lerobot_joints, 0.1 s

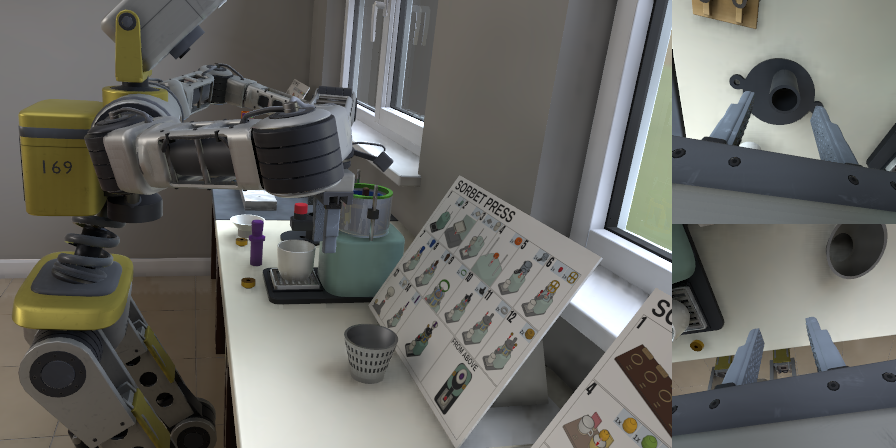R joints 106 51 -92 126 -76 92 -110, 339 -169 182, 0 0 -100, 9 -100 0, 46. L joints 107 67 -116 104 95 -80 35, 421 344 93, -1 0 -100, 0 -100 0, 62. Torso joints 388. Base. Camera 142 -1063 497, 22 93 -30, 97 -21 8
{"right_j1.pos": 105.5, "right_j2.pos": 51.0, "right_j3.pos": -92.4, "right_j4.pos": 125.9, "right_j5.pos": -76.4, "right_j6.pos": 92.3, "right_j7.pos": -110.1, "right_grip.pos": 42, "left_j1.pos": 107.4, "left_j2.pos": 67.1, "left_j3.pos": -115.5, "left_j4.pos": 103.8, "left_j5.pos": 94.6, "left_j6.pos": -79.7, "left_j7.pos": 34.9, "left_grip.pos": 56, "t1.pos": 388.0, "forward.pos": 0.0, "left.pos": 0.0, "turn_left.pos": 0.0}

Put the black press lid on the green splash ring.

{"right_j1.pos": 105.5, "right_j2.pos": 51.0, "right_j3.pos": -92.5, "right_j4.pos": 125.8, "right_j5.pos": -76.4, "right_j6.pos": 92.3, "right_j7.pos": -110.1, "right_grip.pos": 42, "left_j1.pos": 106.7, "left_j2.pos": 67.1, "left_j3.pos": -115.6, "left_j4.pos": 103.7, "left_j5.pos": 94.2, "left_j6.pos": -79.0, "left_j7.pos": 34.9, "left_grip.pos": 56, "t1.pos": 388.0, "forward.pos": -0.1, "left.pos": 0.0, "turn_left.pos": 0.0}
